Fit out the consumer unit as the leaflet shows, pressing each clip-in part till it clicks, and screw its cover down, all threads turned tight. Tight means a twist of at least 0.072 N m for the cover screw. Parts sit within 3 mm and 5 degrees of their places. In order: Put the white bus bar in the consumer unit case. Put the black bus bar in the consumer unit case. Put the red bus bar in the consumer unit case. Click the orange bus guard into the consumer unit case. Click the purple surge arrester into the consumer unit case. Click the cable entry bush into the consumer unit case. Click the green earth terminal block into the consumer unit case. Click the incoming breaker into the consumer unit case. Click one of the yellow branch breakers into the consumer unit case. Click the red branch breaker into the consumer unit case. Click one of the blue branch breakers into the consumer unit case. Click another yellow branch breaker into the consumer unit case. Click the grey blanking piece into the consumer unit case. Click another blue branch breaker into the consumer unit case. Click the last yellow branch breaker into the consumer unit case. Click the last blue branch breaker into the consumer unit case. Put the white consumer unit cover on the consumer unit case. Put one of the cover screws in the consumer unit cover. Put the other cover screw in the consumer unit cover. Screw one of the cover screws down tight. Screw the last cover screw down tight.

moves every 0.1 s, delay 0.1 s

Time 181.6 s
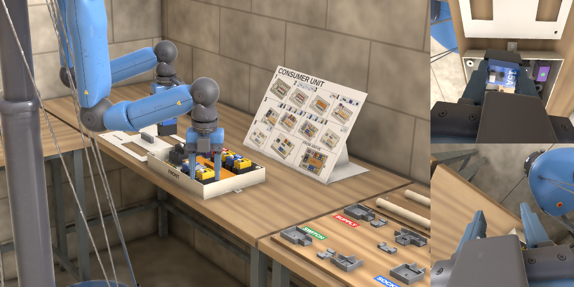C521 R494682666500600500400500507054e421646690 L463683775500600501588499548043e391646793

L524504439499492500500
L523510441499492500500
L519518450499494500500
L514526464
L508529479
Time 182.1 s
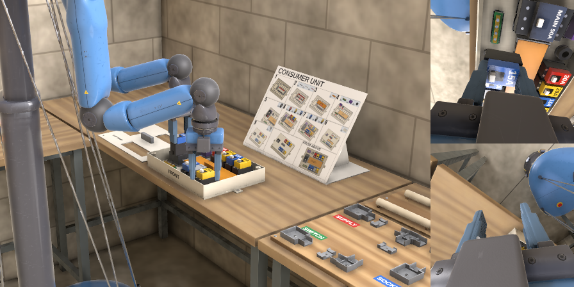C521 R494682665500600500400500507054e421646690 L475689745499600501581500559043e407644783

L503527491
L500520498
L500509500
hold
hold
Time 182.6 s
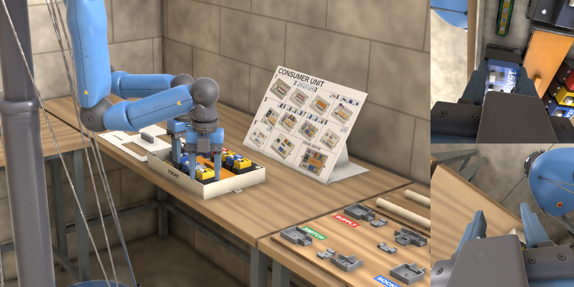C521 R494682666500600500400500507054e421646690 L476700741500600500580500559043e408643782

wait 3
L500499500
hold
hold
L500500501498500502500
L501502502497500504500
